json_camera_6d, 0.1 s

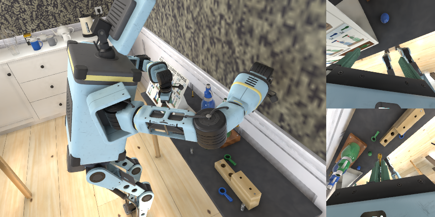R 319 33 940, -15 76 63, -19 60 -78, 4. L 30 -6 1324, 11 78 61, -22 62 -75, 110. Base. Camera 941, -11 -79 -61
{"right": {"position": [0.319, 0.033, 0.940], "rotation": [0.971, 0.236, -0.049, -0.186, 0.602, -0.777], "gripper": 0.004}, "left": {"position": [0.030, -0.006, 1.324], "rotation": [0.970, 0.050, -0.239, -0.218, 0.620, -0.753], "gripper": 0.110}, "base": [0.000, 0.000, 0.000]}

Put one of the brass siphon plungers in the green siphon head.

{"right": {"position": [0.314, -0.017, 0.963], "rotation": [0.951, 0.289, -0.107, -0.268, 0.603, -0.751], "gripper": 0.000}, "left": {"position": [0.030, -0.006, 1.324], "rotation": [0.970, 0.050, -0.240, -0.218, 0.620, -0.754], "gripper": 0.110}, "base": [0.000, 0.000, 0.000]}
